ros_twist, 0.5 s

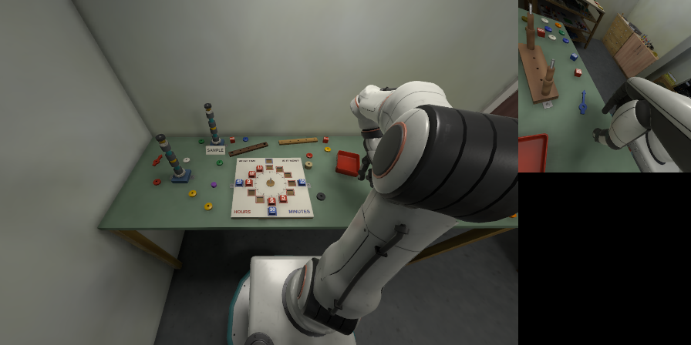R 406 -262 888, -1 3 -100, -81 -59 -1, 24, tips 22 35 177, 21 99 178, 9 62 105, -14 57 94, -30 55 84. Base. Head 0 50. Camera 18 156 1410, 64 0 -77, 0 -100 0

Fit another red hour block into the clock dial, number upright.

twist: {linear: {x: 0.015, y: -0.243, z: 0.008}, angular: {x: 0.00, y: -0.02, z: 0.49}}
gripper: {position: 0.024}
thumb: {thumb_x: 0.000, thumb_y: 0.000, thumb_z: 0.000}
index: {index_x: 0.000, index_y: 0.000, index_z: 0.000}
middle: {middle_x: 0.000, middle_y: 0.000, middle_z: 0.000}
ring: {ring_x: 0.000, ring_y: 0.000, ring_z: 0.000}
little: {little_x: 0.000, little_y: 0.000, little_z: 0.000}
cmd_vel: {linear: {x: 0.000, y: 0.000}, angular: {z: 0.000}}
head: {pan: 0.00, tilt: 0.00}
